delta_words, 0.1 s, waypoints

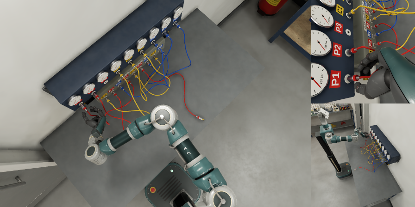R -316 993 188, -73 22 64, 65 49 58, 27, tips 15 26 124, 24 67 126, 6 68 125, -10 40 66, -21 39 59. Base. Camera 1322, 0 97 22, 100 0 0

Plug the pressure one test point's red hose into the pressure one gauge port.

R left 1 near 1 tipaway 13 cw 5 tipleft 5 open 1t500500500i500500500m501500501r500500500l500500499 B500500501
